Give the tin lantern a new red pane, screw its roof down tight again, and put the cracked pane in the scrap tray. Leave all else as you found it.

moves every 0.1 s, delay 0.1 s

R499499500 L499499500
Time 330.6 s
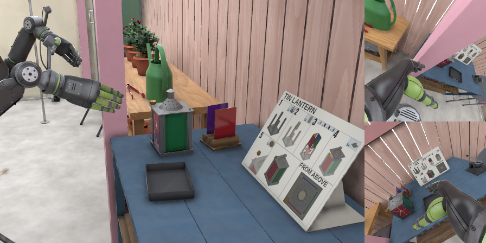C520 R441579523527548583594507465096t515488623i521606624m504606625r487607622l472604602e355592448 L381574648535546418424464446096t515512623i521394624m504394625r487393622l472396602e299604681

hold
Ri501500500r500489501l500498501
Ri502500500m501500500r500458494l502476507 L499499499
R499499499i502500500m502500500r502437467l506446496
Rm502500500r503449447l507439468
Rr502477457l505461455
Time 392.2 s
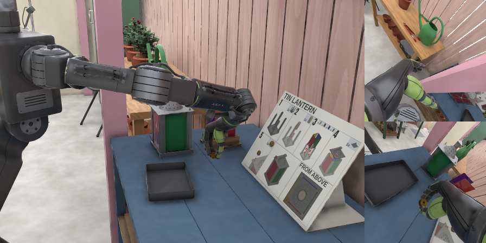C520 R527637534499600500454500589017t514531624i523565625m506563625r489543556l478541551e482562480 L371574663579546460476464410096t515512623i521394624m504394625r487393622l472396602e286603635

R508541488500515499500
R505528493500509499500
R502518497500504499500
R500512500t501510497m500494497
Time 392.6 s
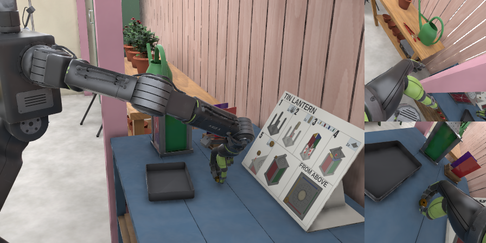C520 R530651530500600500468500595017t514531624i523565625m506563625r489543556l478541551e482567480 L371574663579546460476464410096t515512623i521394624m504394625r487393622l472396602e286604635

R499506501
hold
hold
hold
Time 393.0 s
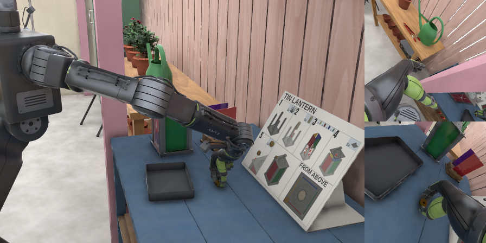C520 R530653530500600500469500595017t515531624i523564625m506563625r489543556l478541551e482569482 L371574663579546460476464410096t515512623i521394624m504394625r487393622l472396602e286603635

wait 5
R499498500t500505499i500497499m500498499
R499497500t501500500i500499500m500499500
Rt500498500i500502500m500502500
R500496500t500496500i500505500m500504500
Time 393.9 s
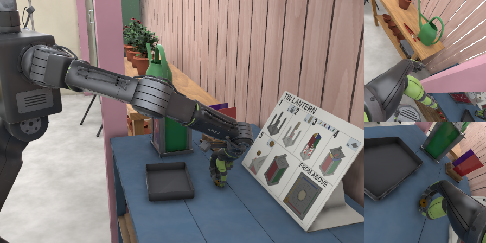C520 R530653530500600500469500595019t515530624i524565625m506563625r490543556l478541551e482568481 L371574663579546460476464410096t515512623i521394624m504394625r487393622l472396602e286603635

R500487500t500489500i500512500m500512500r500499502l500499501
R498476502501502500500t500484500i500515500m500516500r501497503l501498505
R492469512502509503500t500488500i500510501r500498506l501499504
R486467522504518506500m500506500r500499504
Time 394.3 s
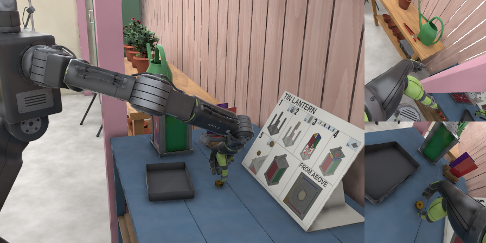C520 R528645532498600501474499597049t515515624i524580625m506579625r490540559l478540554e480565477 L371574663579546460476464410096t515512623i521394624m504394625r487393622l472396602e286603635

R480464533506526509500l500499504
R476462539507531511500r500500502l500499504
R475462539508531511500r500500502l500499504
R477465536507529510500r500500502l501500502
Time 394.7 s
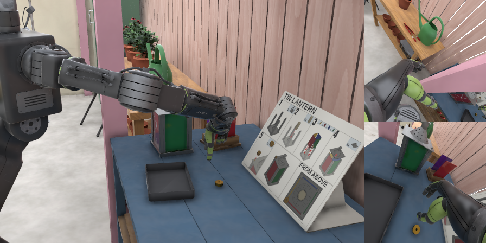C520 R520631546488599511511490599051t515514624i524580626m506580625r490540562l478539558e476561469 L371574663579546460476464410096t515512623i521394624m504394625r487393622l472396602e286603635

R479469531506526509500r500500502
R481473529506523508500r500500502
R483475526506521508500r500500502
R483476526505521508500
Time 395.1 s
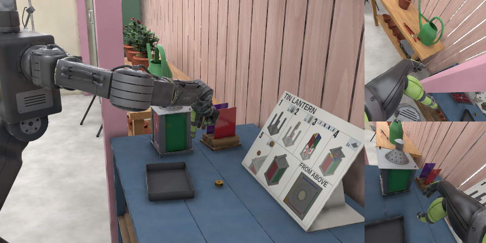C520 R510617561483595526551486585051t515513624i524580626m506580625r490540565l479539559e472558463 L371574663579546460476464410096t515512623i521394624m504394625r487393622l472396602e286603635

R483476525505521507500
R484476525505520507500
R484475525505520508500
R482474527505522508500e511493514 Le500500501
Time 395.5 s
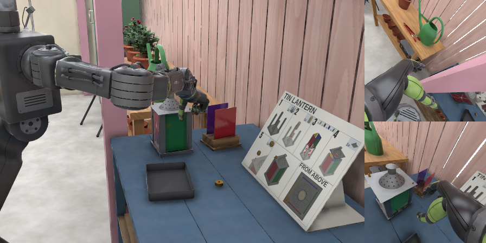C520 R503607572482591538575487565051t515513624i524580626m506580625r490540566l479539559e473557465 L371574663579546460476464410096t515512623i521394624m504394625r487393622l472396602e286603635

R481473530505524508500e515493520
R481469532506526509500e520497528
R477467535507529510500
R477468536507529510500
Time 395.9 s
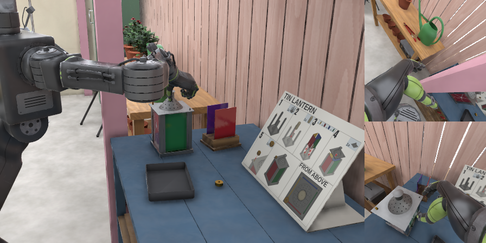C520 R494594587488585551595494531051t515513624i524580626m506580625r490540566l479539559e481555477 L371573663579546460476464410096t515512623i521394624m504394625r487393622l472396602e286603636

R484484529505520507500
R491498520502510504500
R496503508
R499501501500501500500
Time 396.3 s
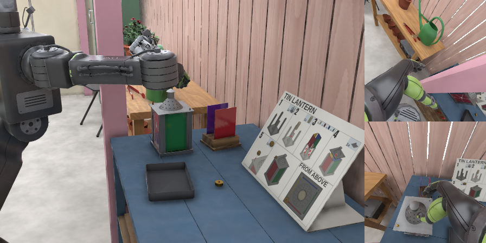C520 R490590596493582556599500512051t515513624i524580626m506580625r490540566l479539559e486553491 L371574664579546460476463410096t515512623i521394624m504394625r487393622l472396602e286604636

hold
hold
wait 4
R500500498
hold
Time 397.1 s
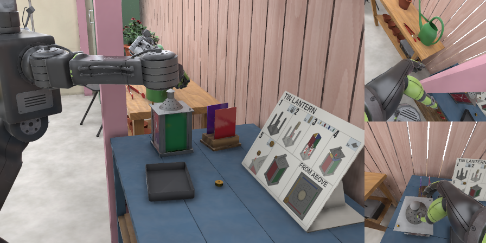C520 R490590596494582556599500512051t515513624i524580626m506580625r490540566l479539559e486553491 L371574663579546460476464410096t515512623i521394624m504394625r487393622l472396602e286604636

hold
R500501500t500501500i500499500
R499507505t501503500i500498500m500499500
R498514510t501507500i500496500m500497500r500500499l500500499
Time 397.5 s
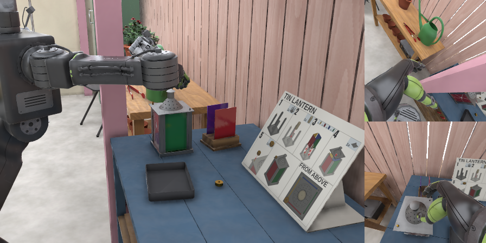C520 R490591596494582556599500512051t515514624i524580626m506580625r490540566l479539559e487554492 L371574663579546460476464410096t515512623i521394624m504394625r487393622l472396602e286604636

R498517512t500502500i500499500m501500500r500500501l500501500
R498516511t500506499i500496499m500497500r500500499l500500499
R499513509t500499500i500499500r500500501l500500501
R498512507t500499500
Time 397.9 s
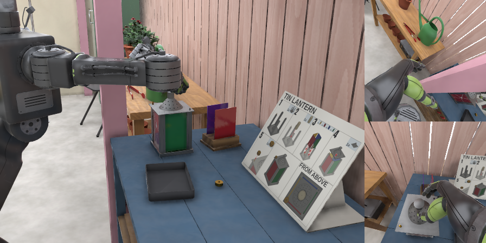C520 R489598601493583556599500512042t515519624i524576625m506578625r490540565l479539559e488557498 L371574663579546460476464410096t515512623i521394624m504394625r487393622l472396602e286604636

R499507504
hold
hold
hold
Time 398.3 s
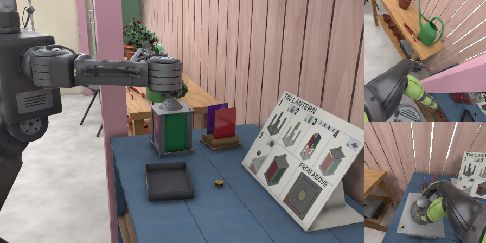C520 R489601603493583556599500512043t515518624i524576626m506576625r490540566l478539560e488558499 L371574663579546460476464410096t515512623i521394624m504394625r487393622l472396602e286604636

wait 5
Rt500511500i500487499m500489500
hold
Rt500511500i500487500m500489500
Rt500510500i500496500m500490500
